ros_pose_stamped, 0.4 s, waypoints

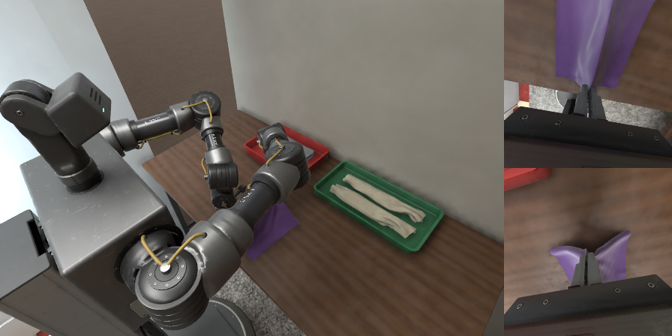R 576 -3 931, 0 -1 -100, 0 -100 1, 2. L 354 -5 932, 11 0 -99, 0 -100 0, 4. Base. Camera 66 -509 1755, 45 57 -68, 73 -68 -9
right_pose: {position: {x: 0.5763, y: -0.0032, z: 0.9308}, orientation: {x: 1.000, y: -0.001, z: -0.001, w: 0.004}}
right_gripper: {position: 0.0022}
left_pose: {position: {x: 0.3539, y: -0.0049, z: 0.9317}, orientation: {x: 0.999, y: 0.000, z: 0.054, w: 0.000}}
left_gripper: {position: 0.0041}
base: {forward: 0.0000, left: 0.0000, turn_left: 0.000}

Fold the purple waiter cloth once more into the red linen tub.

right_pose: {position: {x: 0.5764, y: -0.0031, z: 0.9386}, orientation: {x: 1.000, y: -0.002, z: -0.003, w: 0.003}}
right_gripper: {position: 0.0000}
left_pose: {position: {x: 0.3549, y: -0.0050, z: 0.9391}, orientation: {x: 0.999, y: 0.000, z: 0.051, w: -0.003}}
left_gripper: {position: 0.0000}
